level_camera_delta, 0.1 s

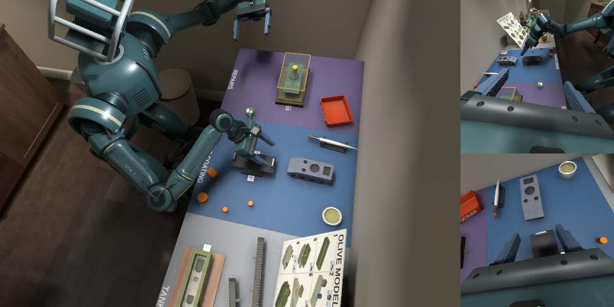R 38 945 534, 67 72 -18, -27 1 -96, 72. L -1 801 945, -13 34 -93, -92 32 24, 110. Base. Camera 1849, -8 87 49, 100 9 0

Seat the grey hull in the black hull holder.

R548501489500501500500 L500500500 B500500500
